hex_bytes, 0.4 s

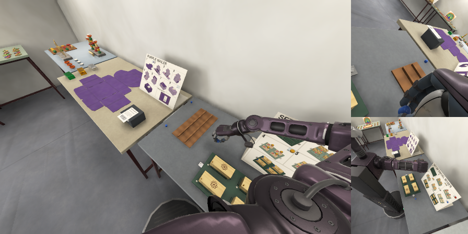R 225 543 309, 1 100 1, -93 0 37, 8, tips 13 30 104, 20 50 105, 5 50 105, -8 36 48, -18 35 44. Base. Camera 646, 0 75 66, 100 0 0

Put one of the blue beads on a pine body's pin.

B218198507F87F841CFFF800800800800800800800800800800800800800800800800800800
